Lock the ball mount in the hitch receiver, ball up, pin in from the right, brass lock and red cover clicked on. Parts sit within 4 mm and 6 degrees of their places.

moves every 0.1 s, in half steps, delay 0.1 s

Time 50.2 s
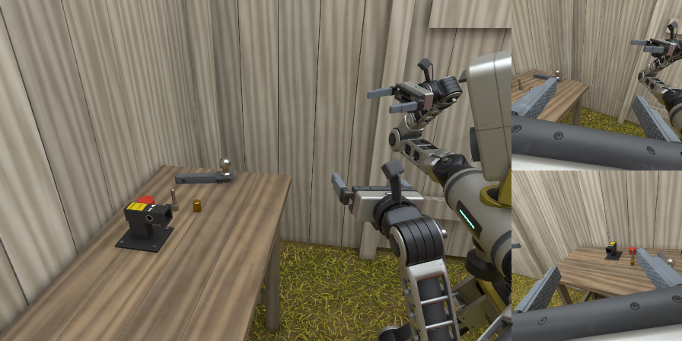C527 R581582507403507476476496597110e625636563 L548591416491507599599509508110e573653338

hold
R500496500 L500496500
R500486500e500486500 L500486500e500486500
R500470500e498470500 L500472500e500470500
R500458500e504458500 L500458500e500458500
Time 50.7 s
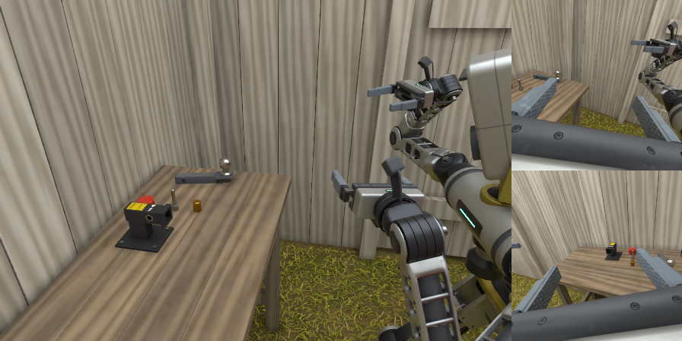C527 R580580507403507476476496597110e626634563 L548589416491507599599509508110e573651338

R500450500e512448503 L500448500e496450502
R500452500e508452500 L500452500e498454502
R500456500e502456500 L500458500e500458500
R500460500e498460500 L500460500e502460498
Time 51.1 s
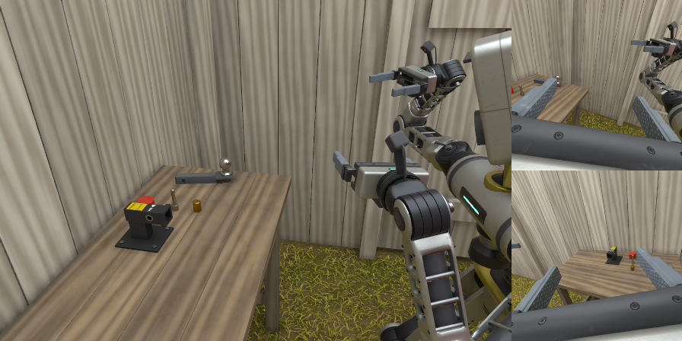C527 R580569507403507476476496597110e628624564 L548578416491507599599509508110e572641338

R500458500e500458500 L500458500e500458500
R500460500e498458500 L500458500e500458500
R500460500e498460500 L500460500e500460500
R500462500e498462500 L500462500e500462500
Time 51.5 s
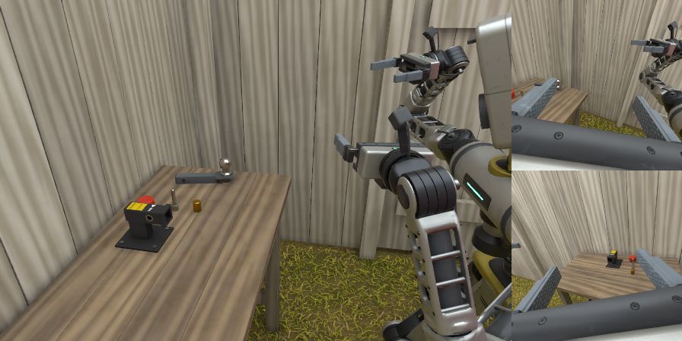C527 R580559507403507476476496597110e628613564 L548568416491507599599509508110e572630338

R500462500e500462500 L500462500e500462500
R500464500e496464500 L500464500e502464500
R500472500e482472497 L500472500e506470498
R500486500e484486497 L500486500
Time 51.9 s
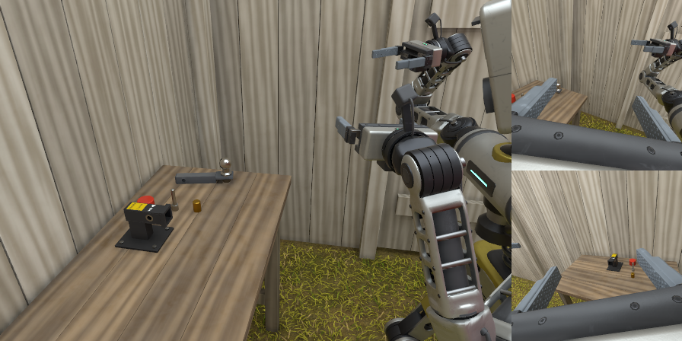C527 R581552507403507476476496597110e627607564 L548561416491507599599509508110e572624338

hold
hold
hold
hold
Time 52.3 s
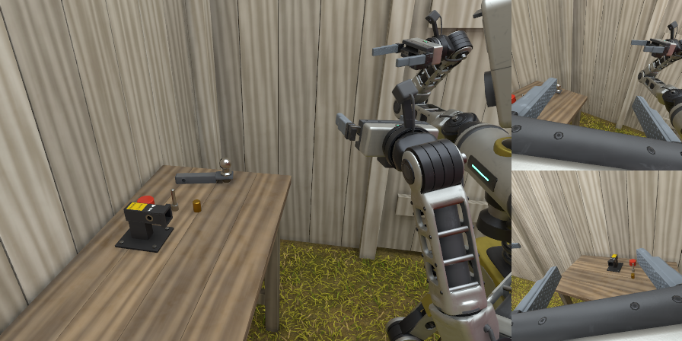C527 R580551507403507476476496597110e625605563 L548560416491507599599509508110e573622338

hold
B500500496
B500500487
B500500475
B500500463
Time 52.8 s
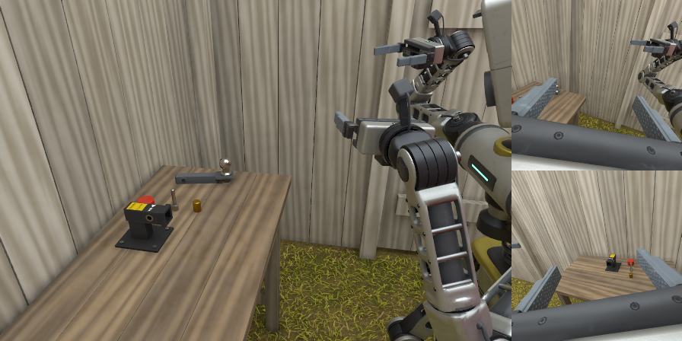C527 R582551509402507479479496598110e627605564 L548560419494507600599509506110e571622339

R502500502 L500500502 B500500452
B500500443
B500500435
B500500430
